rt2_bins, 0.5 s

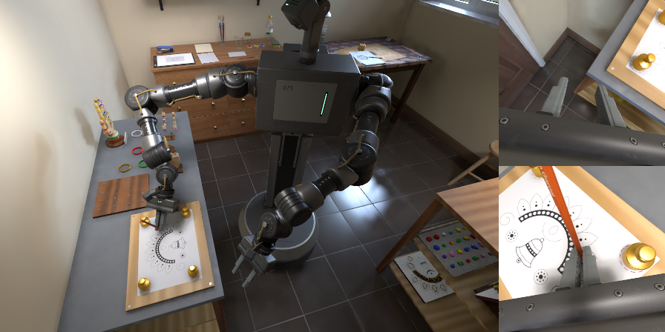R 512 -500 37, 64 -9 -76, -15 -99 0, 5. L 681 -160 100, 42 -42 -80, -71 -70 0, 42. Base. Camera 989 -110 883, -71 -7 -70, -12 99 1

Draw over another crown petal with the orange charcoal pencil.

0 148 127 131 128 128 128 255 128 128 128 128 128 128 157 128 128 128
